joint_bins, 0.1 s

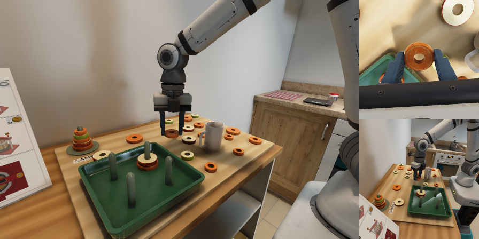R joints -22 19 108 0 54 56, 507 179 81, 0 0 -100, -56 -83 0, 46. Torso joints 457. Base. Camera 120 501 306, 69 -63 -34, -66 -75 4

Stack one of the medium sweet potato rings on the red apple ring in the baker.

119 127 123 128 134 137 101 128 128 128 128
